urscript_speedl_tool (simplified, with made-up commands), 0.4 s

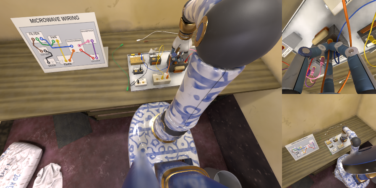R 210 487 439, 8 100 0, -45 3 89, 0, tips 0 -7 146, 7 3 147, -8 3 147. Base. Head -7 66. Camera 1455, 0 91 41, 100 0 0

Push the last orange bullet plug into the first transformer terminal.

speedl(in_tool([0.003, 0.001, 0.026, 0.00, 0.00, 0.00]), a=5)
rq_move(254)
set_thumb([0.000, 0.000, 0.000])
set_index([0.000, 0.000, 0.000])
set_middle([0.000, 0.000, 0.000])
set_base([0.000, 0.000, 0.000])
set_head([0.00, 0.00])
